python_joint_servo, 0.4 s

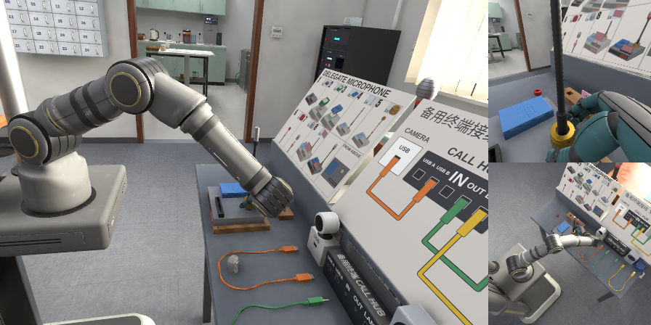R joints 26 53 2 78 -125 -75 109, 511 -30 859, -39 59 -71, 83 55 0, 41, tips 13 13 105, 20 66 106, 5 66 105. Torso joints 508. Base. Camera 331 -648 1266, 22 88 -42, 98 -20 8
arm.servo_j([0.461, 0.923, 0.035, 1.359, -2.185, -1.312, 1.910])
arm.gripper.move(0.041)
arm.move_thumb(0.013, 0.013, 0.105)
arm.move_index(0.020, 0.066, 0.106)
arm.move_middle(0.005, 0.066, 0.105)
torso.move(0.508)
base.move(0.000, 0.000, 0.000)

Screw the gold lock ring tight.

arm.servo_j([0.459, 0.941, 0.036, 1.328, -2.196, -1.338, 1.910])
arm.gripper.move(0.037)
arm.move_thumb(0.013, 0.016, 0.105)
arm.move_index(0.020, 0.063, 0.106)
arm.move_middle(0.005, 0.064, 0.105)
